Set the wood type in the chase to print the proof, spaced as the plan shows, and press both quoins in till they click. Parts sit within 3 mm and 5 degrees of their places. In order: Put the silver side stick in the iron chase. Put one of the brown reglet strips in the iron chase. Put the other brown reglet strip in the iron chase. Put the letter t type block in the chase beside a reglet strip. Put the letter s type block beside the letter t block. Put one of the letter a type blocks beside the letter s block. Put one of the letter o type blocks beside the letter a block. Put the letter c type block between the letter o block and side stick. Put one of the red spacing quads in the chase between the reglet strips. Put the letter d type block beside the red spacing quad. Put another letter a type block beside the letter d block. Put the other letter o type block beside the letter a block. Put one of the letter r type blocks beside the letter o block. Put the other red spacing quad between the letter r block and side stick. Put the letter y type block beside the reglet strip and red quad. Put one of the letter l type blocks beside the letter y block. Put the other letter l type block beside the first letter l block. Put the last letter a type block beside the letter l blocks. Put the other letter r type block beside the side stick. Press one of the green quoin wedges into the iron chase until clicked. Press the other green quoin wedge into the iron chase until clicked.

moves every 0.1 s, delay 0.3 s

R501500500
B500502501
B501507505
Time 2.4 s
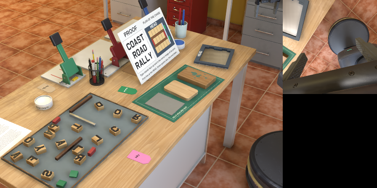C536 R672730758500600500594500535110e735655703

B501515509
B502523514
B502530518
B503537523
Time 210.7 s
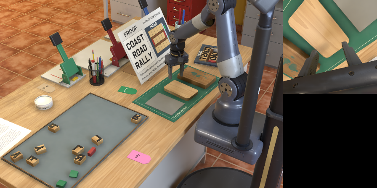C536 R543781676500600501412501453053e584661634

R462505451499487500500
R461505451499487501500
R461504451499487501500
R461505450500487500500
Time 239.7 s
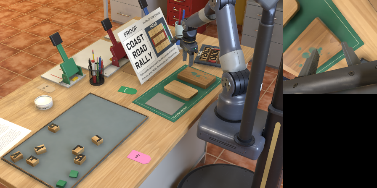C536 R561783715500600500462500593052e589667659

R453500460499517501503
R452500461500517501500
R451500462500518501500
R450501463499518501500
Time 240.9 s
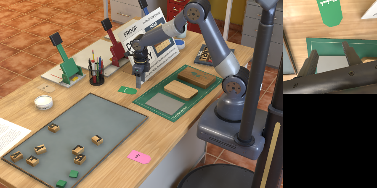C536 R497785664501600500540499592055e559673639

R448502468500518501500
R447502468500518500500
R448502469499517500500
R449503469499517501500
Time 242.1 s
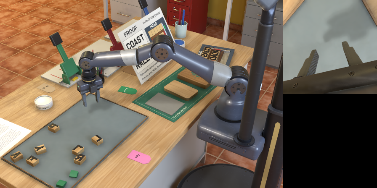C536 R444788631500600500585500553055e526710625

hold
hold
R502499501
R503499501
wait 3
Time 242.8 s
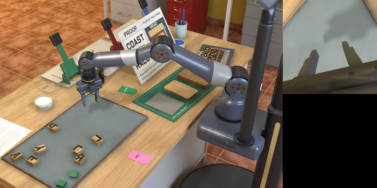C536 R444788632500600500585500553055e526709626

B500502500
B500509500
B500520500
B500531499
R500499499 B500541499
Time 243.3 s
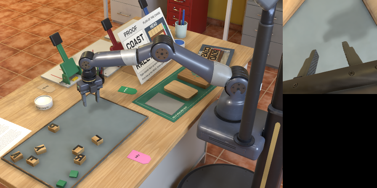C536 R444788631500600500585500553055e526709624

B500550499
B500556499
B500561499
B500563499
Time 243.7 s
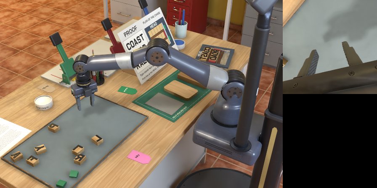C536 R435788620500600500585500553055e516709610

B500566499
B500565499
B500564499
B500560499
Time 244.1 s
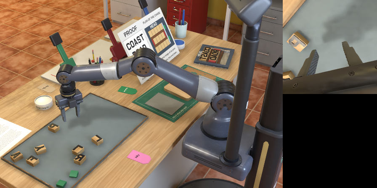C536 R420788597500600500585500553055e501709588

B500554499
B500546499
B500538499
B500528499
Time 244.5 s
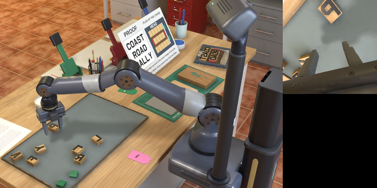C536 R404788573500600500585500552055e486709566

B500516500
hold
hold
R501500500500500500495 B500500500
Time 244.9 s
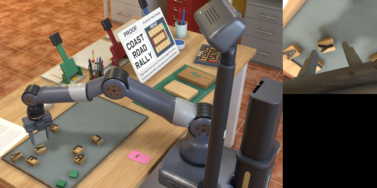C536 R397788563500600500585500552055e479709556

R500505498
R500510497500499500500
R500513499
R501514500
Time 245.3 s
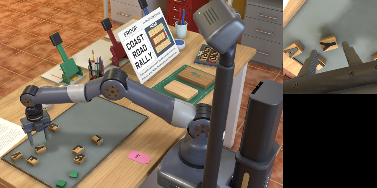C536 R397789562500600500585500552050e479710555

R501512500
R501508500500500501500
R501506500
R501503500
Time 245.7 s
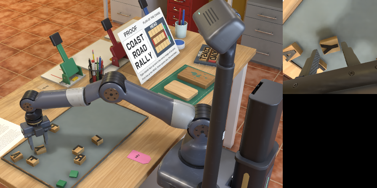C536 R396794562501600500585499553050e478712555

hold
R501500500
R501499500500500500485
hold
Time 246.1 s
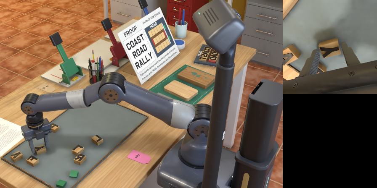C536 R396797562500600500585500553050e477713555

hold
hold
hold
hold
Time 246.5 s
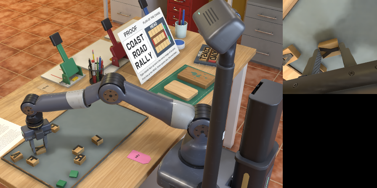C536 R396797562500600500585500553041e477713555

R501493500
R502486500
R503479501
R506476503
R515476510500502500500
R527479518500504500500
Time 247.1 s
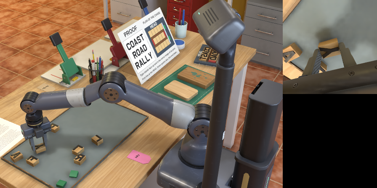C536 R397792562500600500585500553041e478710555

R538481526500505500500
R547483532500506500500
R551484535500507500500
R552486534500507499500
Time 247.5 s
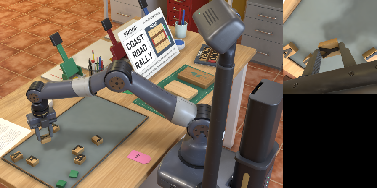C536 R407783569500600500587500549041e487696558

R551490534500507499500
R553493536500507499500
R552495535500507500500
R552498535500507500500
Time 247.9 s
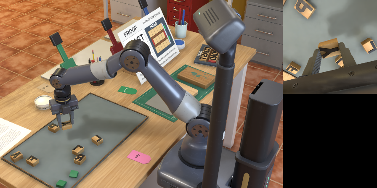C536 R429777584500600500592500539041e502680564

R552500535500507499500
R553502536500507499500
R551503535501507500500
R552504535501507500500
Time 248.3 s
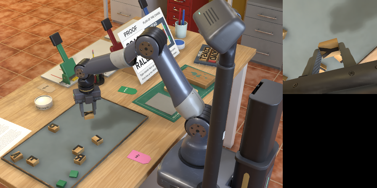C536 R451777600500600499596500529041e516671570

R552506535500507499500
R550507534500507499500
R543506529501506500500
R536505524501505500500
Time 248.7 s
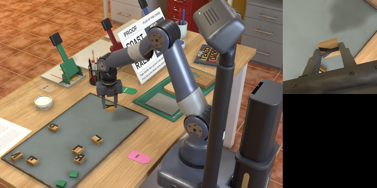C536 R476779617500600499599500517041e527667575

R525504517
R515502510500502499500
R507501504
hold
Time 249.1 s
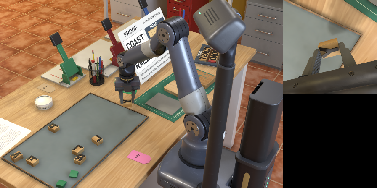C536 R490781627500600500599500511041e533666579

hold
hold
hold
hold
R499500500
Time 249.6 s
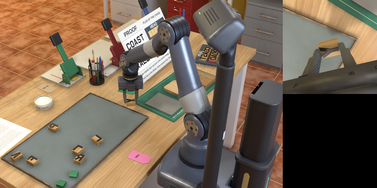C536 R491782627500600500599500510041e533666580

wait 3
B500497500
B500488500
B500475500
B500463501
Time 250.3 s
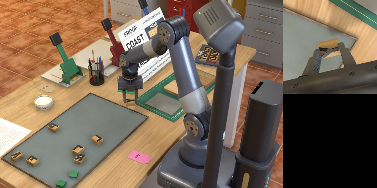C536 R490782627500600500599500510041e533667580

B500452501
B501445500
B501440500
B501437501
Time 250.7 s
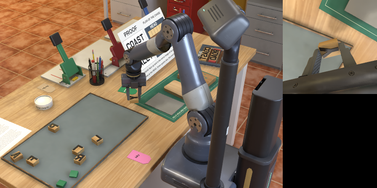C536 R497782637500600500599500510041e542667593

B500439501
B500444500
B500450500
B501458501
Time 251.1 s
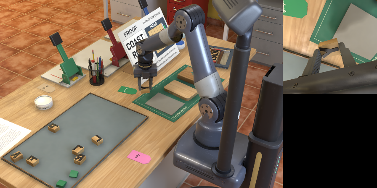C536 R514782663500600500599500511041e556667615

B500470501
B500483500
hold
hold
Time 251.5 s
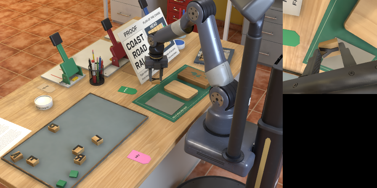C536 R523782677500600500599500511041e566667631

hold
hold
hold
R506499503
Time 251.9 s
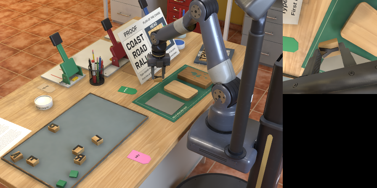C536 R524782679500600500599500511041e567667632

R512498508500501500500
R521496514500503500500
R531494520500505500500
R540494527500506500500
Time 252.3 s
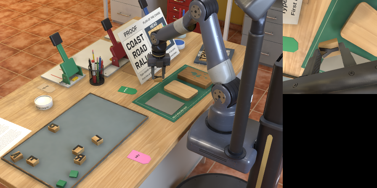C536 R526782680500600500599500511041e568666632

R546494532500506500500
R550495534501506500500
R551496534501507499500
R550498534500507499500
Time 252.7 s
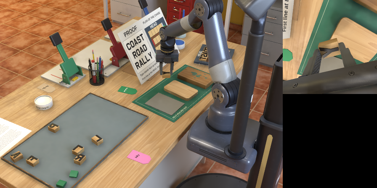C536 R540779690500600500600500503041e575666636

R550500534500507499500
R551502535500507500500
R550502534500506500500
R550504534501506499500
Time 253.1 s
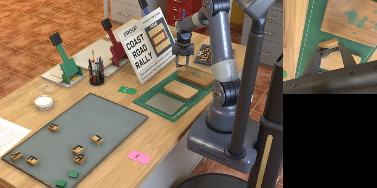C536 R565778707500600500600500492041e584667643

R550505534501507499500
R548507534500507500500
R549508534500507500500
R548509533501507499500
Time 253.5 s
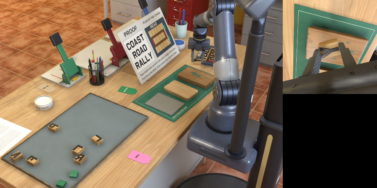C536 R587780722500600500598500482041e592673653

R547510532501506499500
R541510528500505500500
R533509522500505500500
R523506515
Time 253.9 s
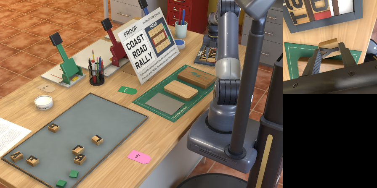C536 R608784737500600500596500472041e602683664

R514503509501502499500
R506501503
hold
hold
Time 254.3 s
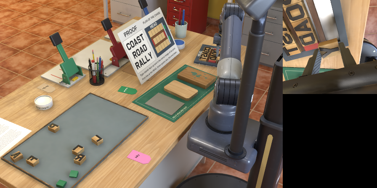C536 R619787745500600500594500467041e607690670

hold
hold
hold
R498499499
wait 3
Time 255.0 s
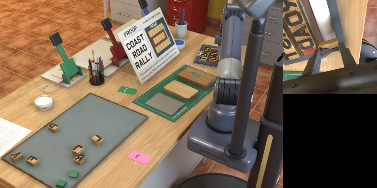C536 R619788745500600500594500466041e607690670

R502500499498500495500
R504501500496500491500
R503503500496500490500
R503503499497500491500
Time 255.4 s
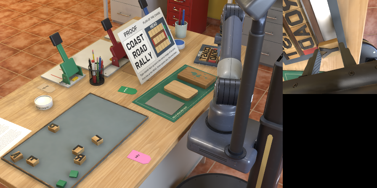C536 R619788745503600499594497467041e607691670

R502502499499500494500
R501504499499500497500
R501506499
R500507500
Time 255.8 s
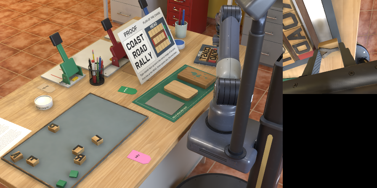C536 R620789745515599495593484467041e604693673

R500508499
R500509499
R498506500
R495502501
